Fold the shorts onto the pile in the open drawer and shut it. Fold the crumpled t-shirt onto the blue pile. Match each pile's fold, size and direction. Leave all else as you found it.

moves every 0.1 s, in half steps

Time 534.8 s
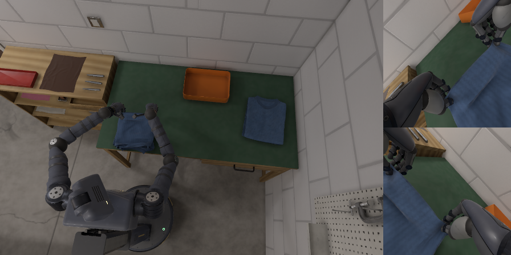C569 R433871415500600499481501598000t515539625i522553626m508554627r487547622l472549609e473844324 L383871417500600500467500406002t516462624i522443626m502447627r487452622l473451610e314818341

R499462482510500501500 L499462487507500496500
R500468481508500502500 L497466488507500496500
R500474484505500501500 L500472488508500498500
R500480488505500501500 L499480491e486488497
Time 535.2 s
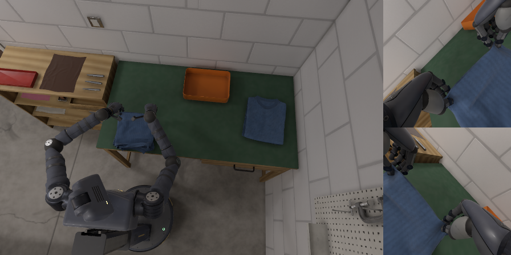C569 R432864412499600505481495598000t515539625i522553626m508554627r487547622l472549609e476846321 L383864414502600505467506406002t516462624i522443626m502447627r487452622l473451610e309816340

R499486491 L499488494502500499500
L498494497502500499500
hold
hold
hold
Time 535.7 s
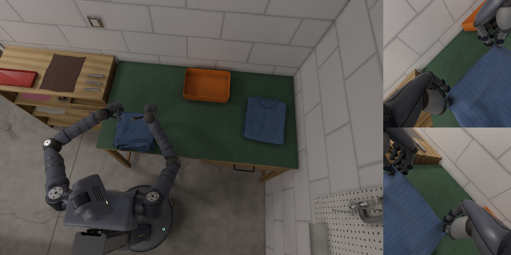C569 R432863411499600506481494598000t515539625i522553626m508554627r487547622l472549609e476846321 L382863414502600506467507406002t516462624i522443626m502447627r487452622l473451610e308815339

hold
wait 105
R500492496503500501500 L500492496
R501484490 L499484491502500499500
R500476484504500500500 L499474487506500499500
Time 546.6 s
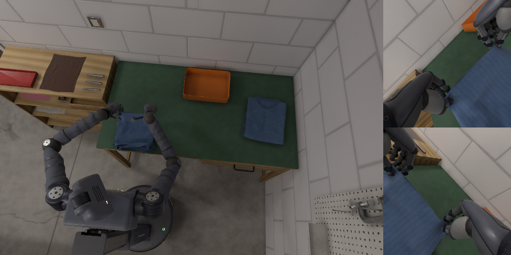C569 R432862410498600507481493598000t515539625i522553626m508554627r487547622l472549609e477846320 L383861413503600507467507406002t516462624i522443626m502447627r487452622l473451610e307815339

R500468481507500500500 L499468482506498499500
R500460477508500502500 L497460479506500499500
R500454477508500502500 L497456479508500498500
R500452477508500502500 L498454478508500498500
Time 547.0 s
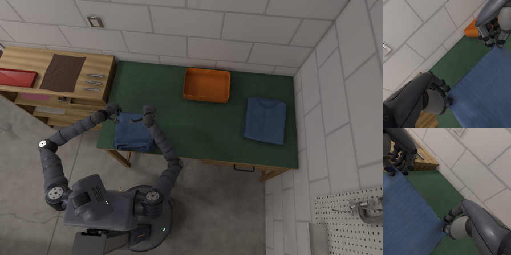C569 R432855406497599512481487597000t515539625i522553626m508554627r487547622l472549609e479847319 L382854409504599512467512406002t516462624i522443626m502447627r487452622l473451610e303813337

R500452477508500502500 L499452479507500496500
R500452477507500500500 L498452480508500498500
R499450479510500501500 L498452480508500498500e483478494
R500450481510500501500 L499450482510500497500
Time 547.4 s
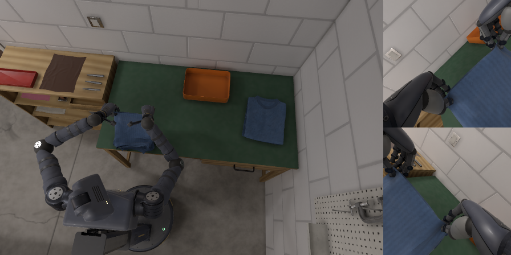C569 R432842401496598520482480596000t515539625i522553626m508554627r487547622l472549609e481846318 L382842404506598519468520407002t516462624i522443626m502447627r487452622l473451610e299809336

R500452481508500502500 L497450483510500497500
R500454484508500502500 L498456485507500496500
R499462487505500501500 L500462488505500497500
R499472491504500500500 L500470493504500500500
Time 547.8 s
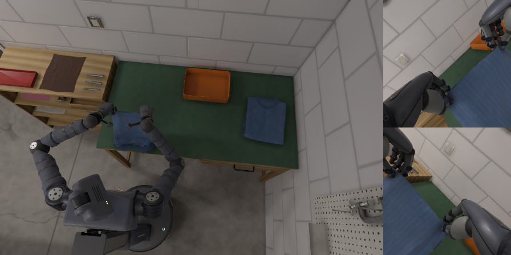C569 R432833398495597526482474595000t515539625i522553626m508554627r487547622l472549609e482845319 L382833401509597524468526409002t516462624i522443626m502447627r487452622l473451610e297806334

R499480494503500501500 L500480496
L500490496502500499500
R499496498
L500500500
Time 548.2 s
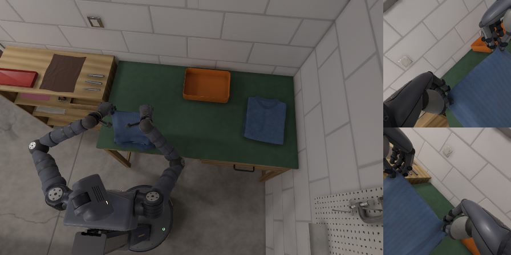C569 R432830397495596527482473595000t515539625i522553626m508554627r487547622l472549609e482844320 L382830401509596526468528409002t516462624i522443626m502446627r487452622l473451610e296806334

hold
hold
hold
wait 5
R501494497503500501500 L500494496502500499500
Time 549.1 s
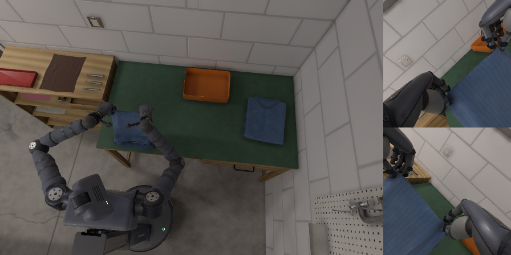C569 R432830397495596527482472594000t515539625i522553626m508554627r487547622l472549609e482844320 L382830401509596526468528409002t516462624i522443626m502446627r487452622l473451610e296806334

R500486493505500501500 L499486491503500498500
R501478486507500500500 L496478486506500499500
R500472481510500501500 L496470481510498497500
R500464477511500503500 L497464479511498496500
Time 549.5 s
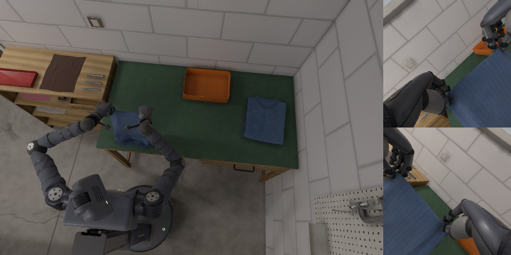C569 R432825394494594533482466592000t515539625i522553626m508554627r487547622l472549609e483844320 L381825398511594532470533411002t516462624i522443626m502446627r487452622l473451610e294805333

R499460475511500503500 L497462476511500496500
R499460475513500502500e512492500 L496460474511500496500
R499462475513500502500 L497460476511500496500
R500464477511498503500 L498464478511500496500
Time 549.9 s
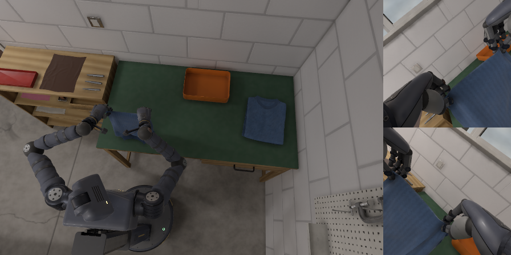C569 R431816389492590542483457589000t515539625i522553626m508554627r487547622l472549609e485843320 L381816393514591540471542414002t516462624i522442626m502446627r487452622l473451610e291803331

R500468481511498503500 L498470480510500497500m504518490
R499478487507500500500 L498478485508500498500e491488493
R499486491504500500500 L499484491
R500492496503500501500 L500492496502500499500
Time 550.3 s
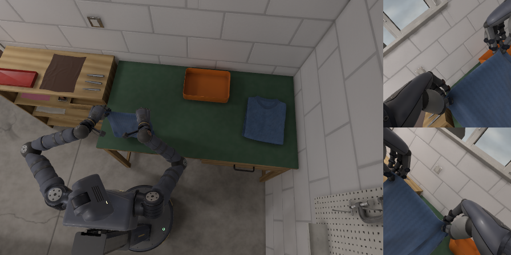C569 R431811386491588547483453586000t515539625i522553626m508554627r487547622l472549609e485842320 L381811390515589544471547416002t516462624i522442626m501446627r487452622l473451610e290801330

hold
R502500499
hold
hold
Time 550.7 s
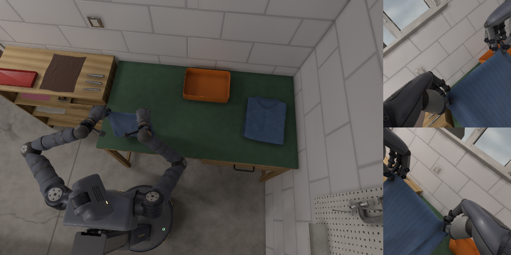C569 R431811386491588547483453586000t515539625i522553626m508554627r487547622l472549609e485842320 L381811390515588544471547416002t516462624i522442626m501446627r487452622l473451610e290801330

hold
L499498498
R500492500 L500492500
R500480500e499482503 L500480500e500480500
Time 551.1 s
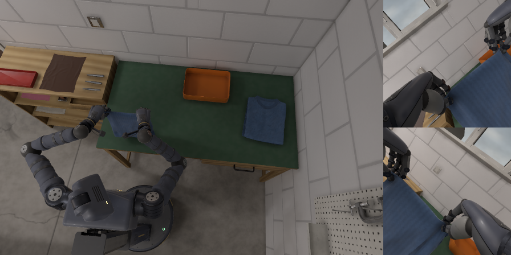C569 R431810386491588547483453586000t515539625i522553626m508554627r487547622l472549609e485842320 L381810390515589544471547416002t516462624i522442626m501446627r487452622l473451610e290801330

R499466498e500466500 L500466500e500466500
R501454497e500456500 L499454498e500456500
R501446497e499450505 L501446497e501452502
R500448500e499452505 L499446498e501454502
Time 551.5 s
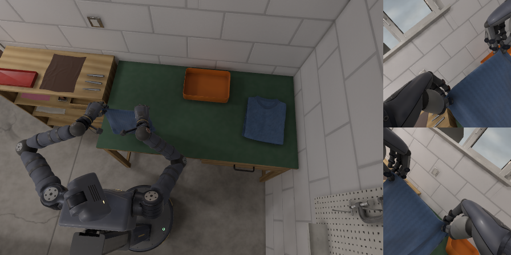C569 R431800386491588547483453586000t515539625i522553626m508554627r487547622l472549609e485833321 L381799390515588544471547416002t516462624i522442626m501446627r487452622l473451610e290792330

R500456500e499458503 L500456500e500458500
R500464500e501464497 L500466500e499464498
R500460500e501460497 L500462500e500462500
R501458497e500458500 L499456498e500458500
